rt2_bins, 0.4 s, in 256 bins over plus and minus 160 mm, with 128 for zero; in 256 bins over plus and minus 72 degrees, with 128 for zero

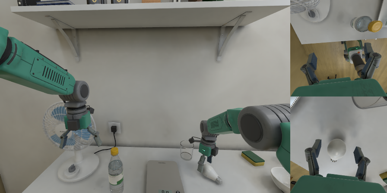R 677 -371 49, 0 0 -100, 56 -83 0, 88. L 590 199 259, 0 0 -100, 0 -100 0, 116. Base. Camera 138 -9 558, 97 -8 -23, -8 -100 0

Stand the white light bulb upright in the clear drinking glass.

0 128 128 115 128 128 128 62 128 128 128 128 128 128 0 128 128 128
